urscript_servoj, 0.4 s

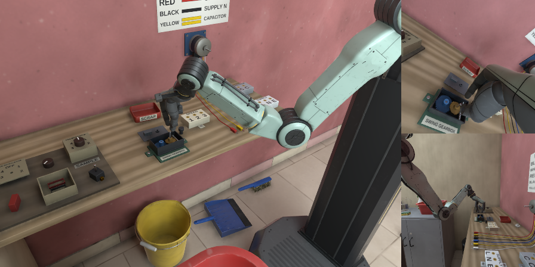R joints 34 25 101 -34 -104 48, 501 -411 96, 0 0 -100, -13 -99 0, 6, tips 19 39 148, 21 75 150, 8 53 90, -13 48 79. Torso joints 644. Base. Camera 913 327 651, -48 -66 -57, -82 57 3
servoj([0.6005, 0.4373, 1.7602, -0.5874, -1.8180, 0.8377])
rq_move(242)
set_thumb([0.019, 0.039, 0.148])
set_index([0.021, 0.075, 0.150])
set_middle([0.008, 0.053, 0.090])
set_ring([-0.013, 0.048, 0.079])
set_torso([0.644])
set_base([0.000, 0.000, 0.0000])

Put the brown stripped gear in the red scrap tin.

servoj([0.6012, 0.4232, 1.7394, -0.5818, -1.7909, 0.8562])
rq_move(238)
set_thumb([0.020, 0.037, 0.148])
set_ring([-0.013, 0.049, 0.080])
set_base([0.000, 0.000, 0.0002])
